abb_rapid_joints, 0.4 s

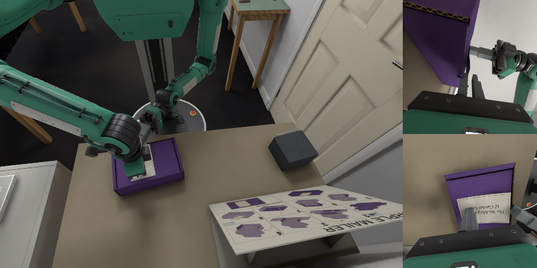R joints 94 25 -115 91 94 -66 -31, 604 -101 77, -1 0 -100, -100 -9 0, 0. L joints -6 0 -39 111 -17 -18 -74, 502 -98 84, 83 -55 -5, 7 2 100, 10. Torso joints 656. Base. Camera 887 5 670, -53 16 -83, 22 98 4
T_ROB_R: MoveAbsJ [94.0,24.7,-115.1,91.2,93.7,-66.4,-30.5], vmax, fine, tool0;
T_ROB_R: g_MoveTo 0.0;
T_ROB_L: MoveAbsJ [-6.4,0.4,-38.9,110.6,-17.0,-18.4,-74.5], vmax, fine, tool0;
T_ROB_L: g_MoveTo 10.3;
Set_torso [656.2];
Set_base [0.0,0.0,0.0];

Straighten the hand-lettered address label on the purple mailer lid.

T_ROB_R: MoveAbsJ [95.2,26.6,-115.0,96.3,92.8,-66.8,-27.4], vmax, fine, tool0;
T_ROB_L: MoveAbsJ [-12.0,7.4,-38.9,122.7,-16.1,-21.9,-73.8], vmax, fine, tool0;
Set_base [0.0,-0.1,0.0];
